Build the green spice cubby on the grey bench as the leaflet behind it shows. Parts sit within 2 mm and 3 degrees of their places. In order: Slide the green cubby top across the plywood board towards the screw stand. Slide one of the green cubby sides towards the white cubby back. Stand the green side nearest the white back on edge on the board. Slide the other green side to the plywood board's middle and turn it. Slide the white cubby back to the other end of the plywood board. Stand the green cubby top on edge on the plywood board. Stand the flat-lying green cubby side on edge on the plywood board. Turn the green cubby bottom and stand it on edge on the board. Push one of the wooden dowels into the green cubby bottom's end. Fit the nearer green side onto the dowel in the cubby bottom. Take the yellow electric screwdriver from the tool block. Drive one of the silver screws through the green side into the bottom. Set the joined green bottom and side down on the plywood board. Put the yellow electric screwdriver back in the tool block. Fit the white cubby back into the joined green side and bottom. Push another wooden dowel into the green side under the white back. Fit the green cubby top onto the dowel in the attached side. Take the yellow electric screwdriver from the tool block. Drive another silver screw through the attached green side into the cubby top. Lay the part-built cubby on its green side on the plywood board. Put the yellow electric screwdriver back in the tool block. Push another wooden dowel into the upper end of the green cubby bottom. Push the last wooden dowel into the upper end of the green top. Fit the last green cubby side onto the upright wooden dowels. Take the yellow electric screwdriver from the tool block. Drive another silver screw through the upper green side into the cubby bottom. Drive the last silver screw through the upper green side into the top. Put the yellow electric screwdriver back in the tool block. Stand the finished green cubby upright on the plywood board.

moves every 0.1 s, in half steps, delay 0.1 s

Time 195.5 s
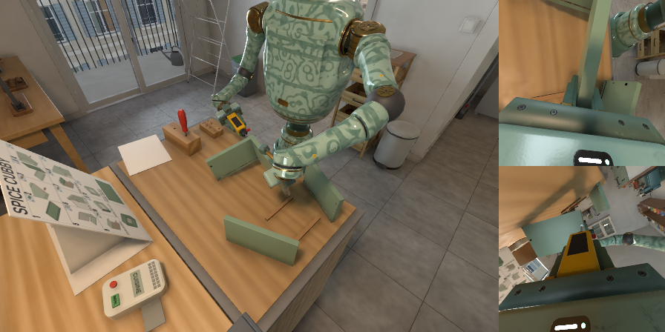C544 R491642463547510412585469543042e495629576 L528643391500582557586471542016e590573388

hold
hold
hold
R510496482
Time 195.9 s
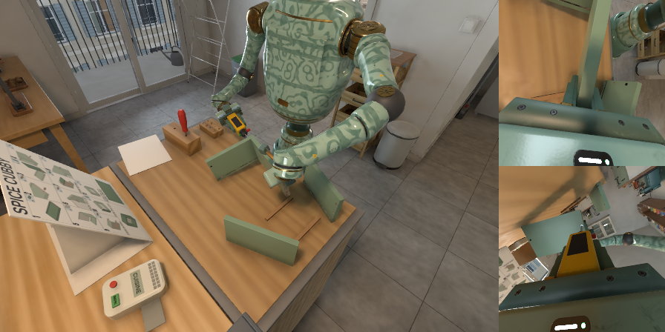C544 R492642463547510412585470543042e495629576 L528643391500582557586472542016e590573388

R511496482
hold
R511496482
hold
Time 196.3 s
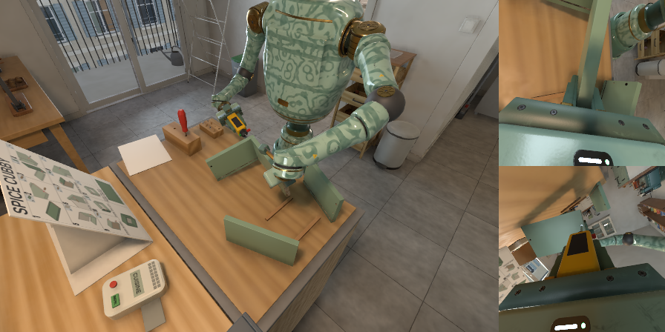C544 R492642463547510412585470542042e495629576 L528643391500582557586472542016e590573388

R511496480
hold
hold
hold
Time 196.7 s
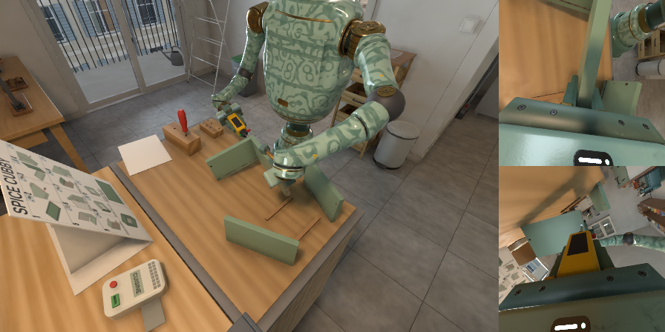C544 R492642462547510412585470543042e495629576 L528643391499582557586472542016e590573388

hold
hold
R511498482
R511498480
hold
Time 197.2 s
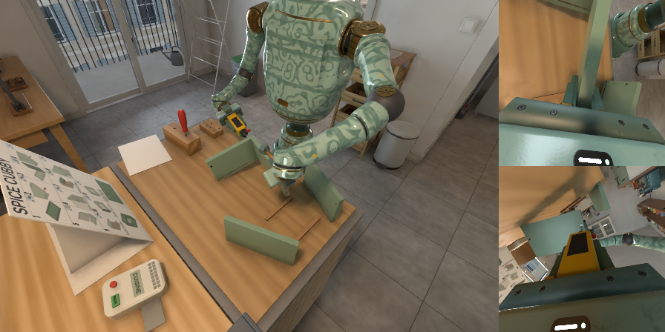C544 R492642462547509412585470543042e496629575 L528643391499582557587472542016e590574388

hold
R511496482
hold
hold
hold
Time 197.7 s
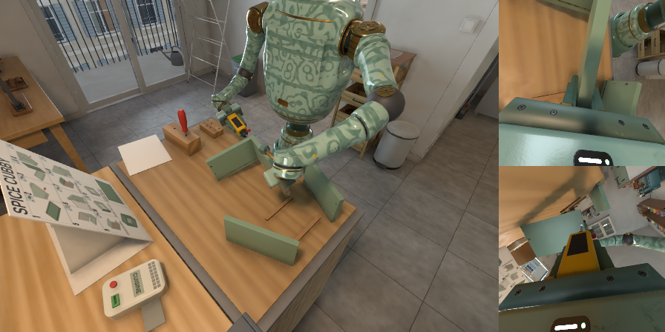C544 R492642462547510412585470543042e495629575 L528643391499582557587472542016e590573388

R508496488
R501496497
R492494517
R481492535500502496500
R466484551506498504500
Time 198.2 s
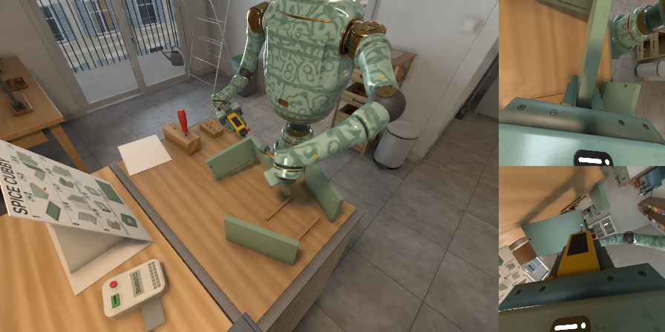C544 R491641464547509412585469542042e496629577 L527643392499581558586471542016e590574388

R456474557513492514500
R444460551522486525500
R434444543530482533500 L502494504
R429432537534478537500 L500484504500504500500
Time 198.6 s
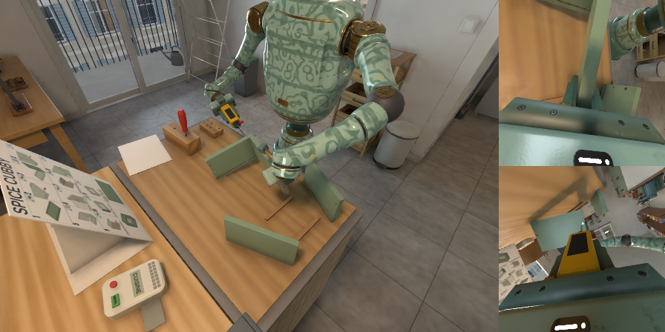C544 R483636474549522416586473543042e485621586 L527644393499581558586471542016e590574388

R426428531535478539500 L499472507498508505500
R423424524535478539500 L489454514490514518500
R419422519535480539500 L480442520483520530500
R415424516534480537500 L472438526475526537500
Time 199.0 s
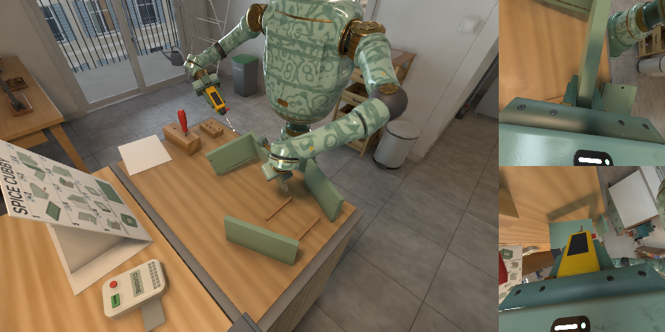C544 R467622480551555434584484551042e459600586 L526639395500584554589476538016e592571387

R411426512532480538500 L469440529472530539500
R405432503533478540500 L466446533468532541500
R400442497535478543500 L465452533465530540500
R398462489535478543500 L465460533464530538500
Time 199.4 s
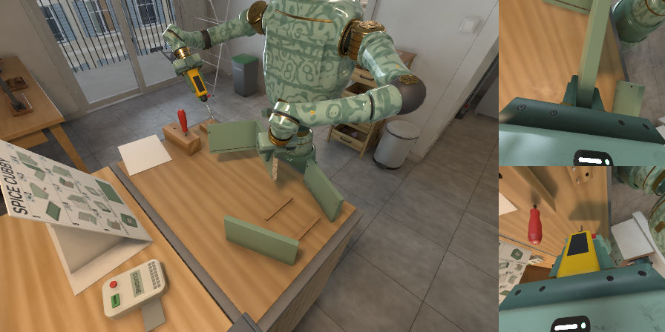C544 R449607483540582458579492561042e444584572 L519627400486594532598508520016e599565386

R397484485535478543500 L464462532464530536500
R403516480534480542500 L464468532463528534500
R413542478531480539500 L463472534460528533500
R436552480523486531500e509524437 L464480536459528530500e485502500
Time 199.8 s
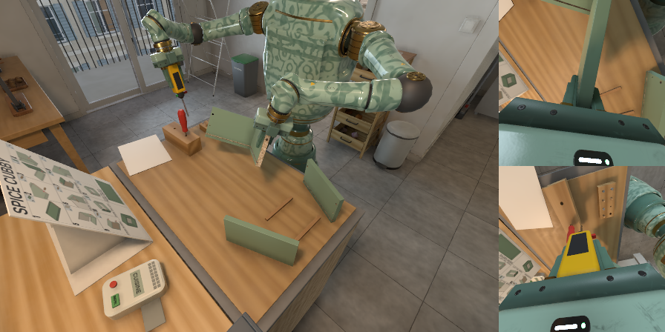C544 R427604480517598486570498571042e438574553 L512620406466594506594534493016e601564386

R459546486514490522500 L464482538458530528500
R481530493508494512500 L467486539457530526500
R495512498 L468490541455530522500
L468492541454528521500
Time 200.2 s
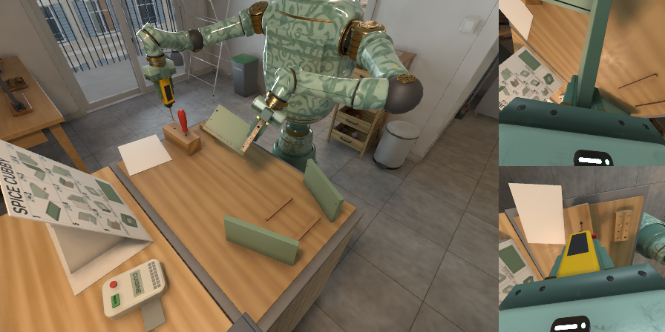C544 R417614477502600499565499576042e440578543 L504617413447583483581544461016e595566386

L468496541454530519500
L468498545453532517500
L470500546451532513500e448526517
L471500548450532511500
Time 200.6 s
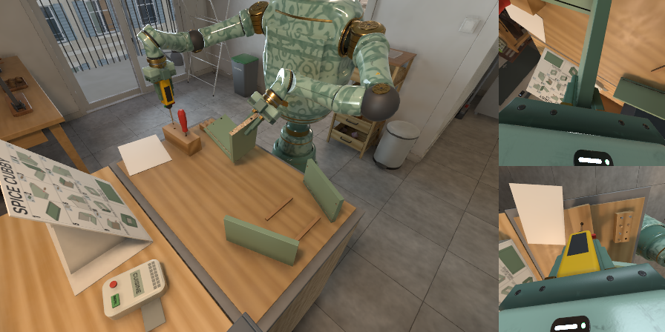C544 R417614477501600499564500577042e440579542 L496617422432565468564533431016e585573389

L472500550454532510500
L478500545461528506500
L483500536471524504500
L492498521484514503500e481496506
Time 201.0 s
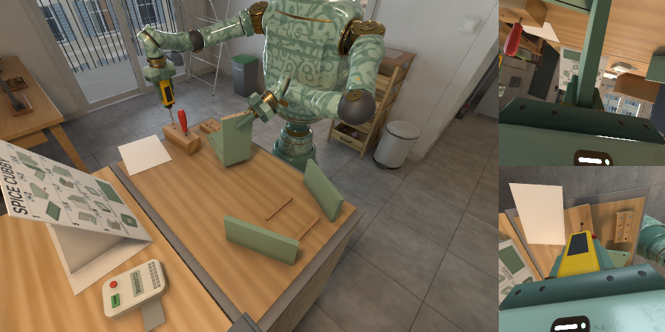C544 R417614477501600499564500577042e440579542 L490617431420547463545507411016e574578393

L498496510495506502500
hold
L501496502
hold
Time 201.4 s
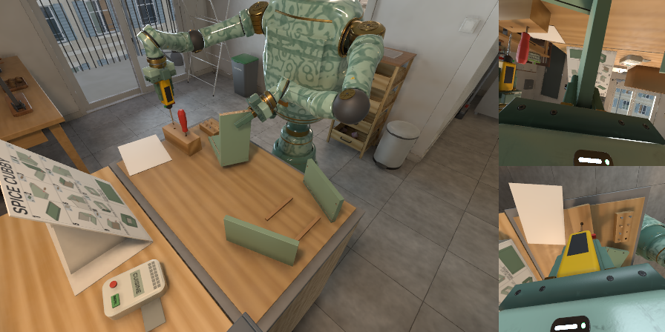C544 R417614477501600499564499577042e440579542 L489618434417544465539500408016e572578393

hold
R501500502 L503498501
R501506502 L503502501
R502512504497500499500 L503506501
R502518504 L501508502
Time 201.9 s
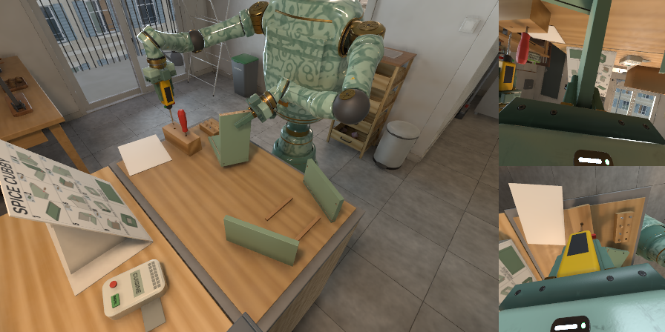C544 R417615477501600499564500577042e440579543 L489618434417544465539501408016e572578393

R502522504 L501508502
R503524501500502500500 L503508501
R503532501 L503506501
R503540501 L503504501
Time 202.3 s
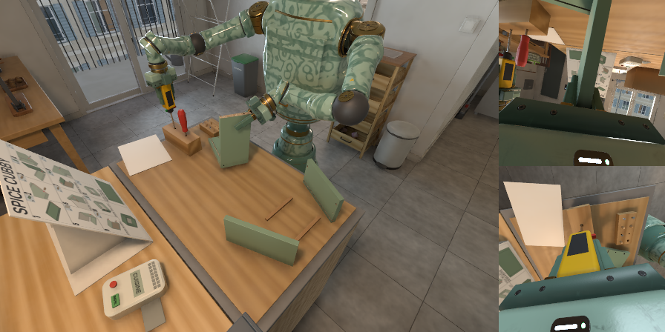C544 R417620478502600498565500576042e441583543 L489621434417544465539501408016e572579394

R503548501 L501502502
R502548499 L503500501
R504540498 L503500501
R503528501
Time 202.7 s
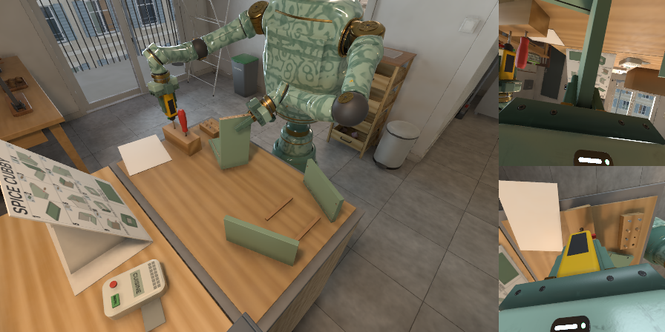C544 R417630478502600499565500576042e443588543 L489622434417544465539501408016e572580394

R503514501
R503504501
R502498499
hold
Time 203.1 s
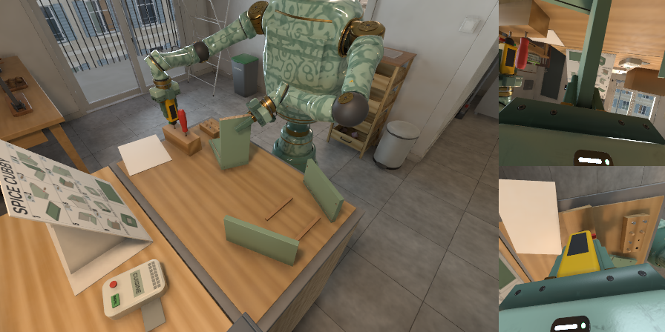C544 R417635478502600499565500576042e444591544 L489622434418544465539501408016e572580394

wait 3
L501498502
L503500501
L503504503
L503506501
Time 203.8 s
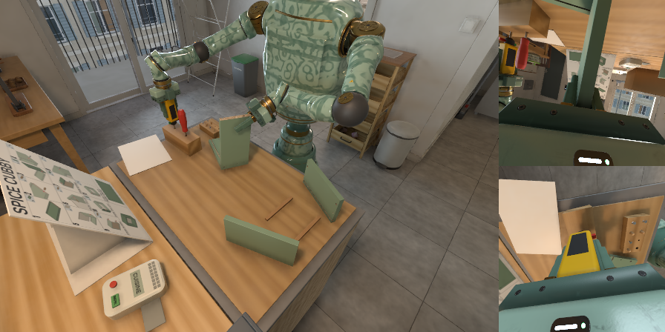C544 R417635477502600499565500576042e444591543 L489622434417544465539501408016e572580394

R503496501500500500500 L503498501503500501500
L503498501501500502500
hold
hold
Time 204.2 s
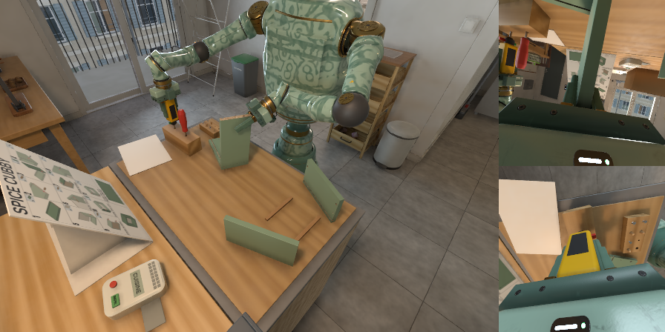C544 R417635478501600499565500576042e444591544 L489622434417544465539501408016e573581394

hold
R500496500
R500498500500500500524 L500498500498500501528
hold
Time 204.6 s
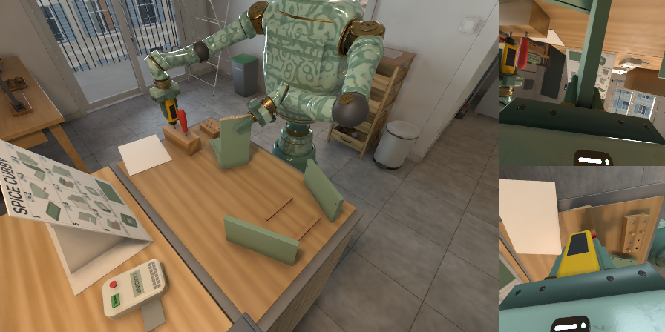C544 R417635478502600499565500576043e444591543 L489622434417544465539501408017e573581394

L501500502498500501500
hold
hold
L502498499
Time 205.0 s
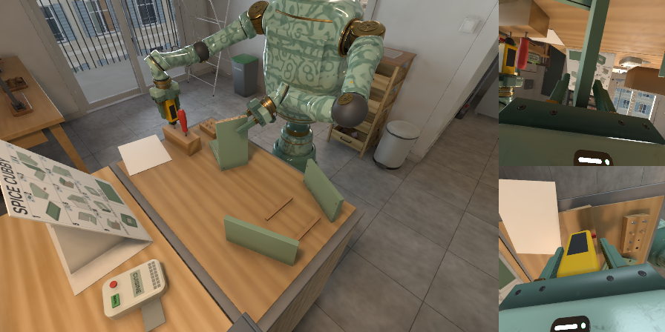C544 R417635477501600499565500576066e444591543 L489622434417544465539500408044e572581394

R501492502 L502492499
R501470502 L501478502
R500446500 L501460502
R502416499 L502434499e498460490
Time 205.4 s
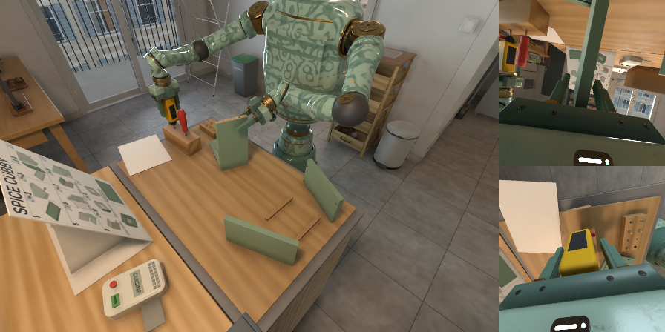C544 R417631477501600499565500576066e443589544 L489620434417544465539500408044e572581394

R503398501 L500416491499502498500e503442483
R502390499 L502412471500504496500e526426475
R501402502 L508426446501506493500e557420470
R500428500 L514442419500510491500e590420471
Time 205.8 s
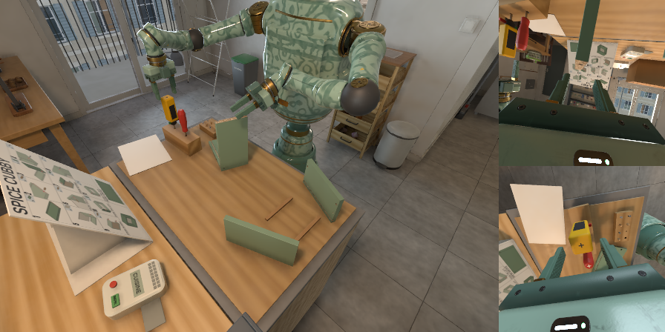C544 R417610477501600499565500576066e439578543 L489603430417545467537499407044e574570391

R502458499 L520456403501514488500
R502482499 L526466398502516486500
L534474399502518486500
L543482400502520486500
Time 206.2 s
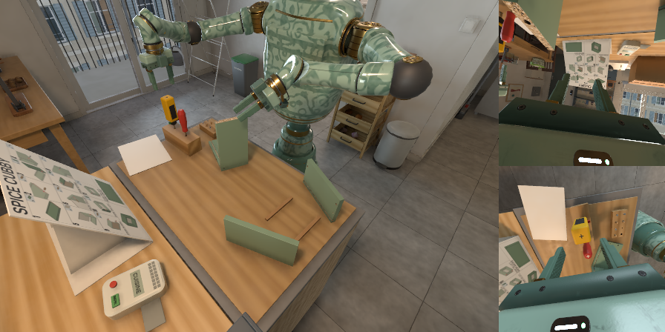C544 R417602477502600499565500576066e438570543 L494595410419553475527497404044e596555386

L550490403502522486500
L559502408502522486500
L565514411501524487500
L569526419501526487500
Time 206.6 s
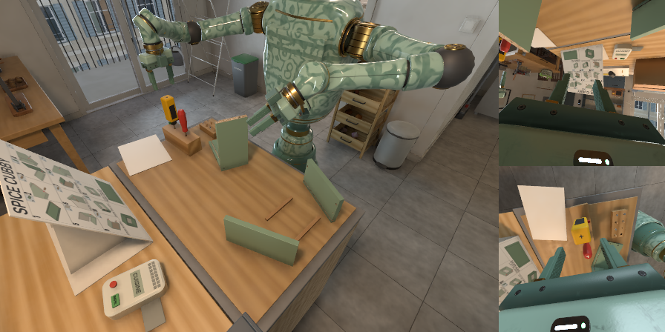C544 R417603477502600499565500576066e438570543 L505594389422561489512497401044e617550388

L571534424501526487500
L573544428501528488500
L572552430501530488500
L564556432502532490500
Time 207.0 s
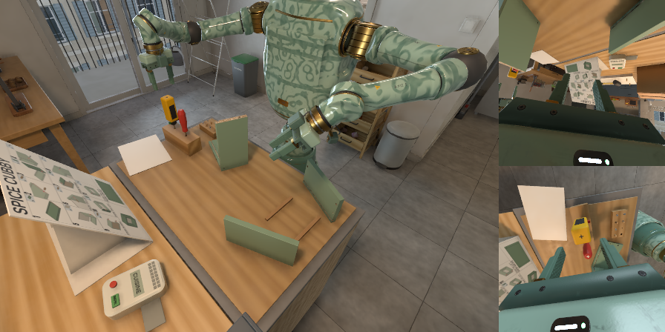C544 R417603477502600499565500576066e438570543 L520602372426568503493497400044e628552392

L557558431501532493500e478516490
L545556429499530494500
L531548433498526495500
L520536452498520496500e457532487
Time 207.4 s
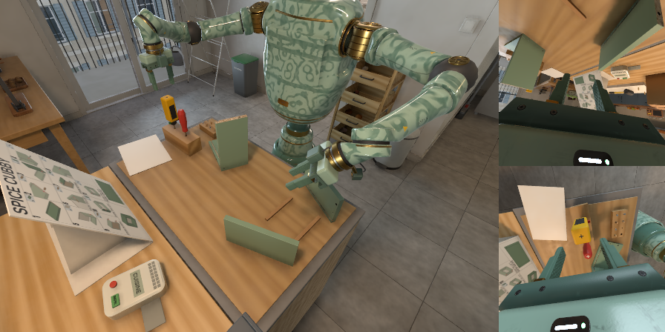C544 R417603477502600499565500576066e438570543 L531614357433571519471499404044e625557390

L511520471499512498500
L505510487
hold
hold
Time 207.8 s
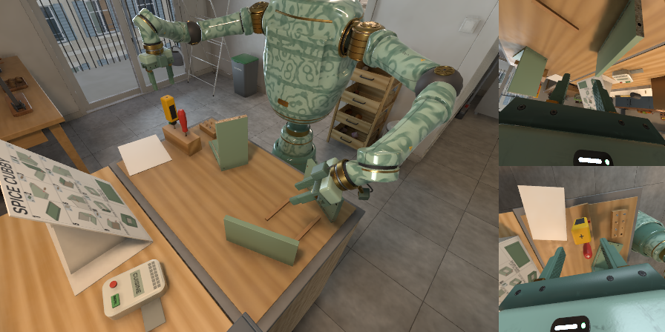C544 R417603477502600499565500576066e438570542 L533618351435572524463499407044e618561388

hold
B499498502
B498492507
B495484515
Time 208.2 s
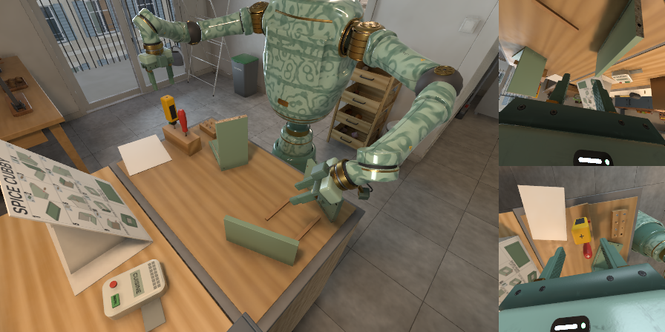C544 R417603477502600499565500576066e438570543 L533618352435572524464499407044e618561389

B493476523
B491469530
B489463536
B488458541
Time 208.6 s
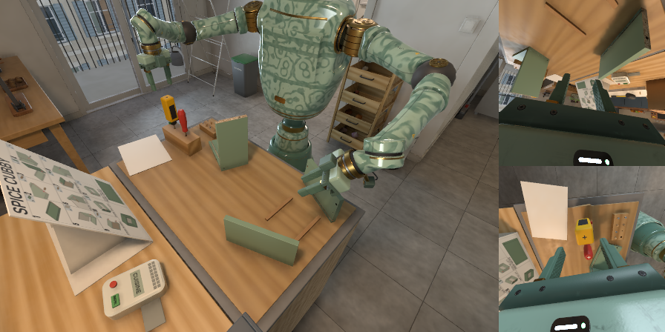C544 R415603476502600499559500581066e432570543 L540618360433572519471499404044e621561401

B487453545
B486449548
B485447550
B485447551
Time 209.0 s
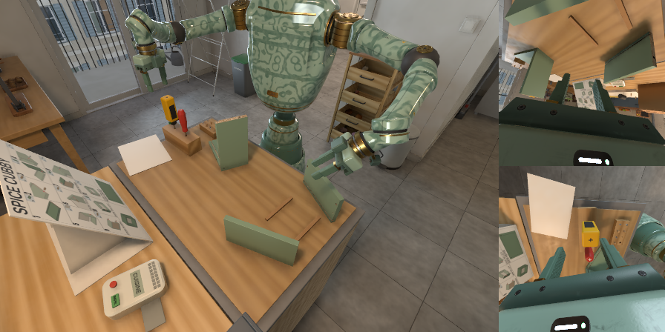C544 R411603475502600499547500588066e419570543 L551618376431572510484499401044e626561426

B486448551
B486449550
B487451547
B487455542
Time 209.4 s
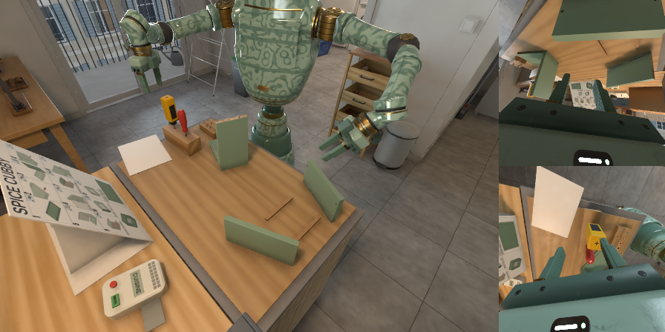C544 R408603472502600500534500594066e406570541 L560618395431572500499499400044e627561456

B489461537
B490467532
B492474525
B494481518
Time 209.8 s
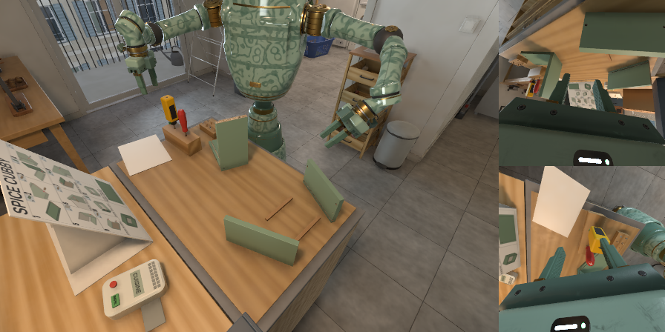C544 R405603470502600500524500597066e395570538 L565618409431572492510499400044e625561479

B497490510
hold
hold
hold
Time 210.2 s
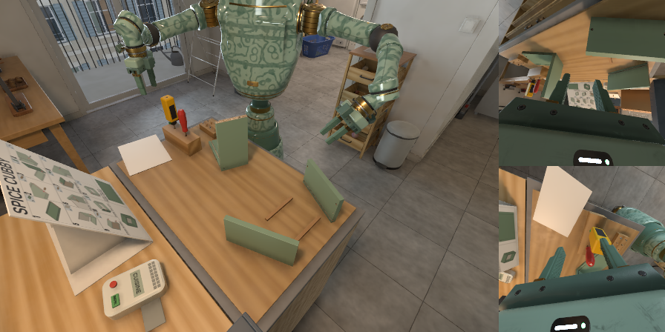C544 R404603469502600500521500598066e392570537 L566618413432572490512499401044e624561486

hold
hold
hold
hold
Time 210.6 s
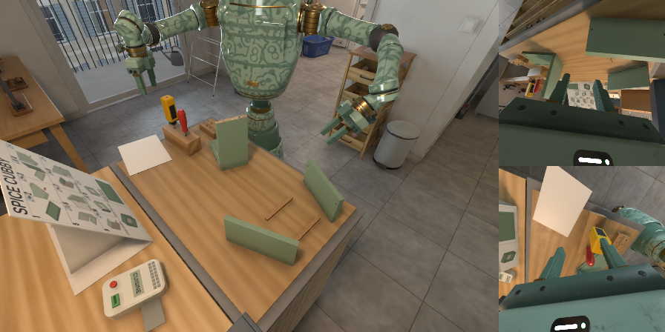C544 R404603469502600500521500598066e392570537 L566618413432572491512499401044e624561485

hold
R500510500e491486504 L498510501e502540504
R500526500e484484507 L496526502e503584507
R498536501e482494508 L503540501e502604510
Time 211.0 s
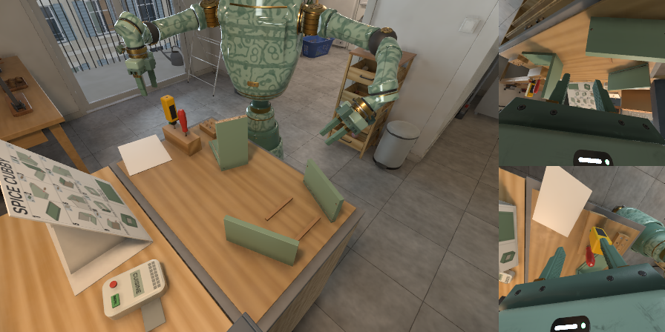C544 R404604469502600500521500598066e392569537 L565619413432572491512499401044e624564486

R500534500e485502505 L502536499e499596507
R499522503e488500503 L500520500e496580506
R499504503e493494503 Le495552504
hold
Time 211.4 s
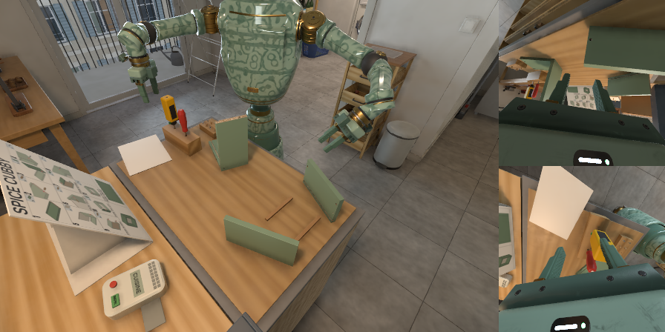C544 R404611469502600500521500598066e388569538 L566626413432573491512499401044e624584487

hold
L500498500
hold
R497506503498502501460
